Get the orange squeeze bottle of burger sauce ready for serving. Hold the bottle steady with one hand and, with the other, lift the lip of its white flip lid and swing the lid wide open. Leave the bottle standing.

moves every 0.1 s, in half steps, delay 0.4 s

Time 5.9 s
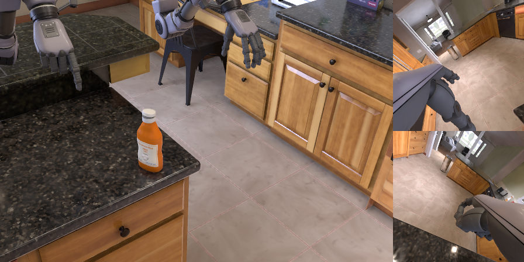C536 R428635490500600500547500412000t533578594i526610621m505541564r489538558l473536554e368643545 L540650549498599488440509580096t515512623i526395624m505394625r484394622l460398603e489654625

B512559446
B510551453
B507544460
B505535469
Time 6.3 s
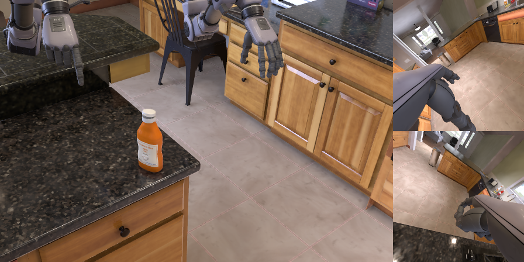C536 R430635498500600500531500405000t533578594i526610621m505541564r489538558l473536554e381643562 L551649536496599489455509589096t515512623i526395624m505394625r484394622l460398603e514654619

B504523480
B502511489
hold
hold
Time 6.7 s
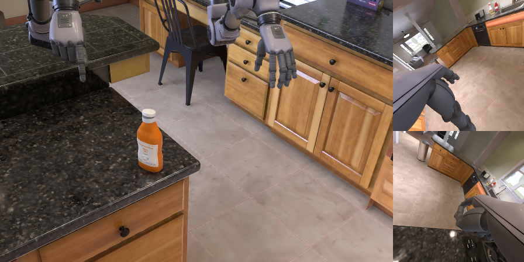C536 R433635503500600500516500401000t533578594i526610621m505541564r489538558l473536554e393643574 L558649523495599489468509594096t515512623i526395624m505394625r484394622l460398603e533654611

hold
hold
hold
R503508503501500496500 L490508496502504504500t500498501i500502501m500502500r500502500l500501501
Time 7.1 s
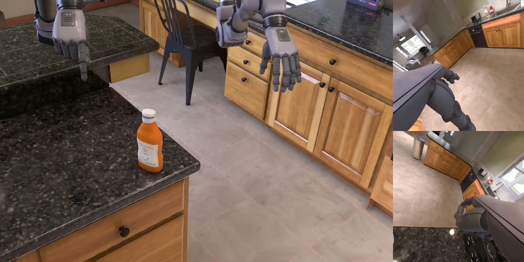C536 R434635504500600500512500401000t533578594i526610621m505541564r489538558l473536554e397643577 L560649520494599489472509596096t515512623i526395624m505394625r484394622l460398603e538654608

R507518504504500490500 L480518490503510508500t500495501i499505501m500506500r501506500l501504502
R512530508505502483500 L467528486505514512500t500492501i499508501m500505500r500505500l501506503
R516536509506502478500 L457534482507518517500t500493501m500505500r500505500l501506503
R518544513507504474500 L445542480508522521500t500495500i500504500m500505500r500505500l500501500
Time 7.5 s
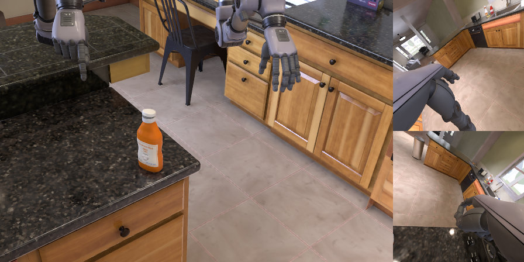C536 R433635504500600500513500401000t533578594i526610621m505541564r489538558l473536554e397643576 L559649520494599489472509596096t515512623i526395624m505394625r484394622l460398603e538654608

R519546515508504473500 L441546479508524524500t500497501i500501500m500501500l500501501
R519546517508504470500 L438548479508526526500t500487501i500506501m500503500r500503500l500501501
R519546517508504470500 L438550479508526526500t499500500i500501500
R518544516507504471500 L439548481507524525500t500494500i500503500m500503500
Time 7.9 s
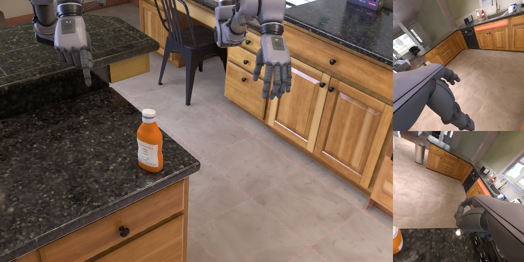C536 R436641506511599503512502401000t533578594i526610621m505541564r489538558l473536554e394645580 L553655517485599494481503598088t515504624i525402626m505399625r484399622l461403606e537654608

R518544516508504473500 L441546482507524525500t500506499i500498499m500501500
R517544518508506473500 L441546485508524526500t500504499
R517544518510506471500 L438546485507524528500
R515542519508506470500 L436546488507522528500i500499500
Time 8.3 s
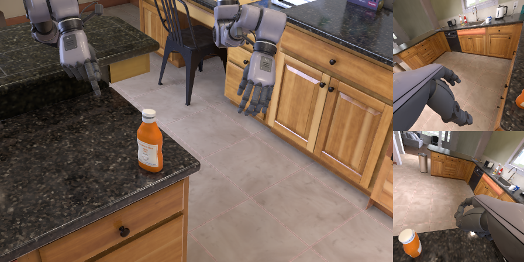C536 R441650510531595508510506401000t533578594i526610621m505541564r489538558l473536554e390648589 L539665513467594505500495600076t515496625i525407626m505403625r485404622l462406607e536653605

R514540518507508471500 L437544489507522528500
R514540521508508473500 L437544492506522529500
R515540522510508471500 L435544495506522529500
R515538522510508471500 L432544498506520529500
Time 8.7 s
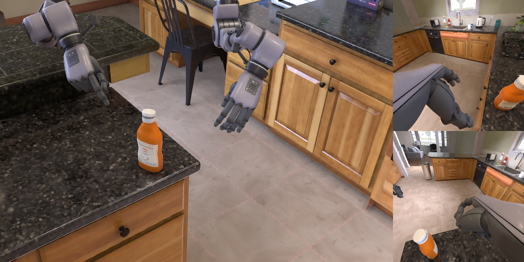C536 R446659513550586513508510401000t533578594i526610621m505541564r489538558l473536554e388651597 L526674510452586518519491598082t515501624i525405625m505404625r485404622l462407608e534651601

R515536522508510473500 L431542499506518529500
R514534521509510475500 L434540502504516528500
R511532521507508477500 L438536506504514525500
R508524515505508483500 L449528506502510518500
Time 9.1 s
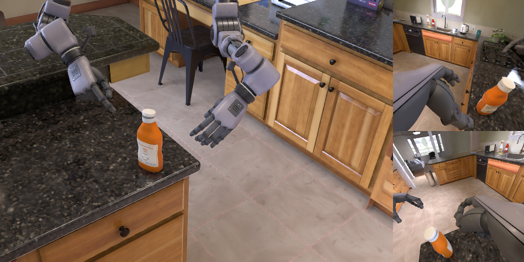C536 R449667518567573515505515401000t533578594i526610621m505541564r489538558l473536554e387653606 L511683509439573531537492593083t515502624i525404625m505404625r485404622l462407608e533648595

R506518511505506488500 L464518508501506514500
R503510505 L482510505
hold
hold
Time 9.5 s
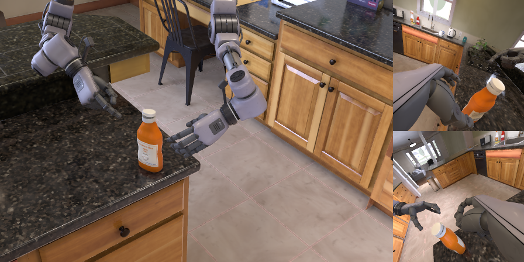C536 R453674522580558514502521402000t533578594i526610621m505541564r489538558l473536554e389656615 L497691510430558542549497587083t515502624i525404625m505404625r485404622l462407608e530642587

hold
R503506503 L488508508
R507514507500502500500 L473518516
R512524511 L455530526
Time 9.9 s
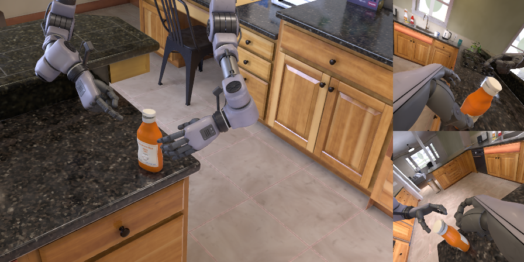C536 R454676523583554513500523403000t533578594i526610621m505541564r489538558l473536554e389656618 L492693511427553544552500585083t515502624i525404625m505404625r485404622l462407608e529640584

R515528511 L446534533t500497500i500502500m500502500r500502500l500502501
R522524512 L441536536t500494500i499505500m500505500r500505500l501505502
R526518513 L442534534t500491500i499509500m500509500r501508500l502508502
R525512509 L453526528t500490500i499510500m500510500r501510500l502510501
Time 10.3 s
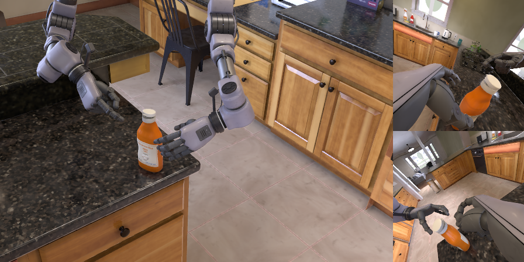C536 R455678524583554512500523403000t533578594i526610621m505541564r489538558l473536554e390657618 L488696513428553544552500586083t515502624i525404625m505404625r485404622l462407608e528642586

R519508506500498500500 L464520522t500489500i499511500m500511500r501511500l502510500
L481512512t500488500i499511500m500511500r501511500l502510499
R503500500 Lt500489500i499511500m500511500r501511500l502510500
L500500500t500490500i499510500m500511500r501511500l501504500
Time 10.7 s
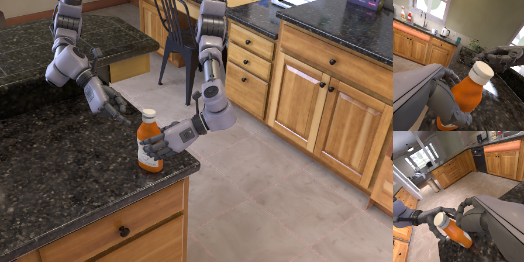C536 R459683527583554512500523403000t533578594i526610621m505541564r489538558l473536554e395658622 L476703520428553544552500586069t515495624i524411625m505411625r485410622l464414610e520646592

Lt500502500i500501500m500501500r500505500l501502500
Lt501495499i500502499m500500499r500501500
Lt501486498i500504499m500500499r500501500
Lt502481497i500507499m500503499
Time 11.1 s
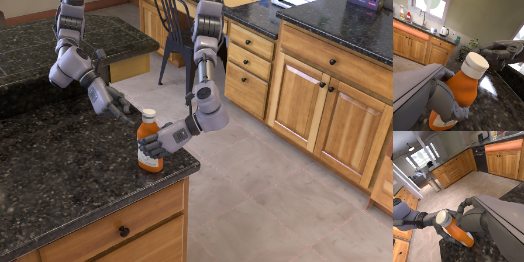C536 R461683527583554513500523403000t533578594i526610621m505541564r489538558l473536554e398659622 L473705522428553544552500586045t515484624i523424626m505423626r487423622l466427609e517647594

Lt501483497r500502499
R500500500 Lt501482497i499510499m500506499r500503499l501503500
hold
Lr500502500
Ll500501500
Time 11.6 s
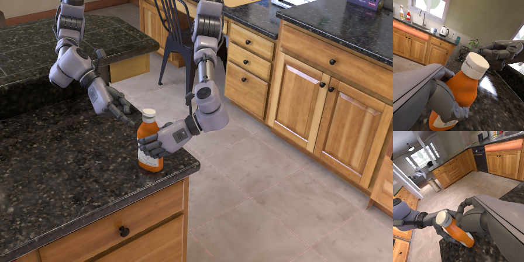C536 R461683527583554513500523403000t533578594i526610621m505541564r489538558l473536554e398659622 L473705522428553544552500586044t515483624i523424625m505423625r487424622l467427609e517647594

R501500501
R509500505
R516498509
R523496513
R528496514
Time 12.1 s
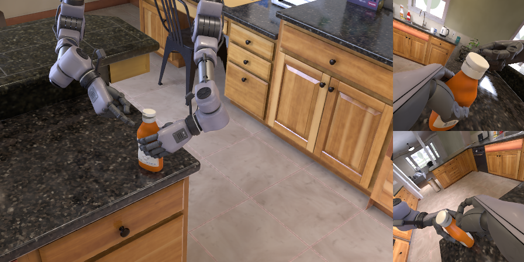C536 R461683527583554513500523403000t533578594i526610621m505541564r489538558l473536554e398659622 L473705522428553544552500586043t515483624i523425626m505424625r487424622l467429609e517647594

R529494515
R525490514
R518482513
R511474512
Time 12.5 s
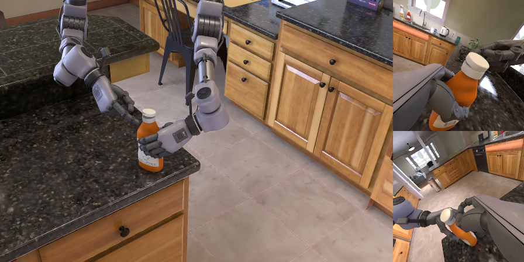C536 R465683529583554513500523403000t533578594i526610621m505541564r489538558l473536554e400659624 L473705522428553544552500586043t515483624i523425626m505424625r487424622l467429609e517647594

R509470516
R512470519
R515474525
R517478529
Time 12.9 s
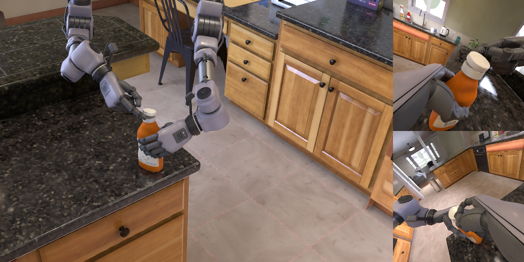C536 R469680532583554513500523403000t533578594i526610621m505541564r489538558l473536554e405660626 L473705522428553544552500586043t515483624i523425626m505424625r487424622l467429609e517647594

R519486533
R520492534
R522502533
R520510532
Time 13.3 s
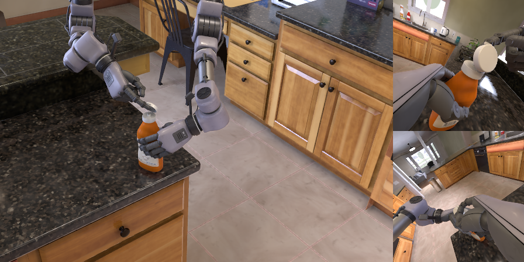C536 R472674537583554513500523403000t533578594i526610621m505541564r489538558l473536554e406660629 L473705522428553544552500586043t515483624i523425626m505424625r487424622l467429609e517647594

R517516529
R512516522
R506512511
hold
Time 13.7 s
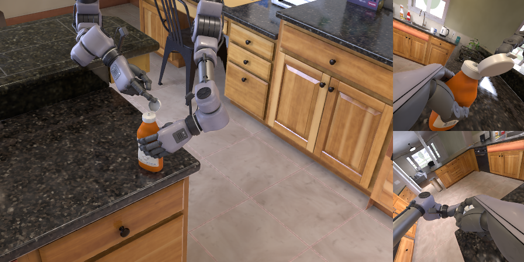C536 R477673544583554513500523403000t533578594i526610621m505541564r489538558l473536554e411660636 L473705522428553544552500586043t515483624i523425626m505424625r487424622l467429609e517647594

R500502500
hold
R500500500 Lt501486498i500507499m500504500l499500500
R494494497 Lt500495500i500502500m500501500r500501500
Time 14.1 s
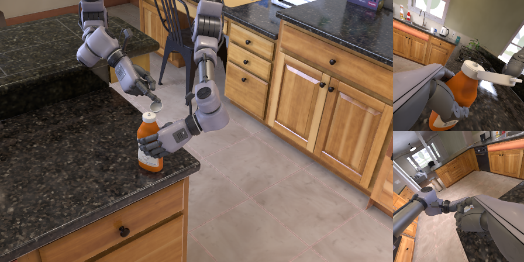C536 R479676548583554513500523403000t533578594i526610621m505541564r489538558l473536554e415659642 L473705522428553544552500586043t515483624i523425626m505424625r487424622l467429609e517647594

R488484495i500499501 Lt500501500i500499500m500499500r500499500
R484472494 L500500500l500499500
R481462494 Lt500501500i500499500r500499500
R483454504 Li500499500m500499500r500499500l500498500
R487448515 Lt500503500i500497500m500497500r500497500l499497500
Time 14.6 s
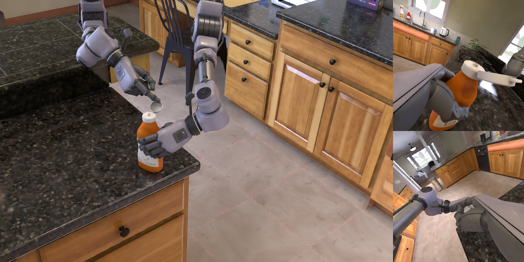C536 R478676548583554513500523403000t533578594i526610621m505541564r489538558l473536554e415659642 L473705522427553544552500586044t515484625i523425626m505424626r487424622l467428609e517647594

R490446523i500501499 Lt500506500i501493500m500494500r499493500l498492500
R493446523 L501500499t501508500i501491500m500491500r499491500l497487500
R494450522 L508494494t501509500i501490500m500489500r499490500
R494456519 L521488489t500510500i501490500m500489500r499489500l498491499
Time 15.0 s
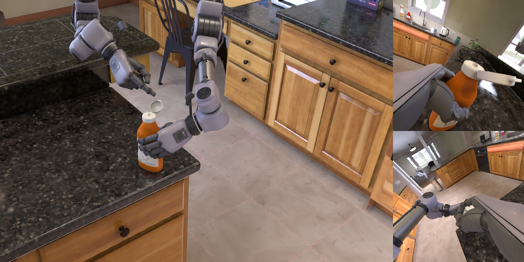C536 R475668547583554513500523403000t533578594i526610622m505541564r489538558l473536554e409659639 L473705522428553544552500586048t514486625i523423626m505422626r487423622l467427609e517647594

R494464516 L533482481t500511500i501489500m500489500r499489500l499493498
R496474510 L541476475t500511500i501489500m500489500r499489499l498492497
R499488504 L551472470t500511499m500489500r499490499l498491496
R500496503 L554470470t500509498i501491498m500491499r499492500l498492497
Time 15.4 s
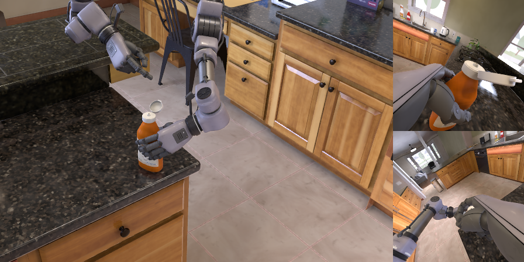C536 R473657552583554513500523403000t533578594i526610621m505541564r489538558l473536554e404659639 L473705522428553544552500586064t515493625i524414626m505413626r486414622l464414609e517647594

L551466470r499494500
R500500500 L544466475m500497500
L532472480l499498499
L522480488r500499500
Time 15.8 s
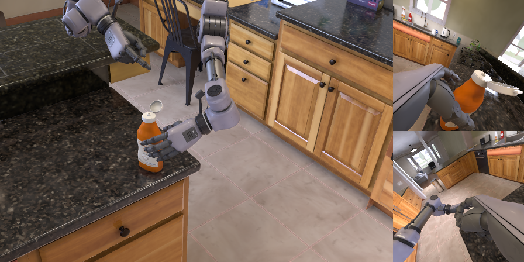C536 R472651554583554513500523403000t533578594i527610621m505541564r489538558l473536554e401659637 L481700517428553544552500586092t515507625i525400626m505399626r484400622l462405606e523645590

L511490494
hold
L500500500
hold
